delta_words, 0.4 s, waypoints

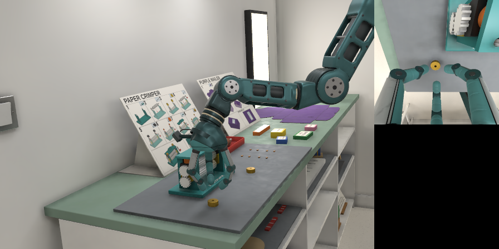R 39 347 972, 1 100 0, 85 -1 52, 38, tips 0 -27 152, 23 13 153, -24 14 152. Base. Camera 1277, -1 19 98, 100 7 0

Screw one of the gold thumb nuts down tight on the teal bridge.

R down 44 near 3 cw 1 close 1t500500501i500500500m500500500
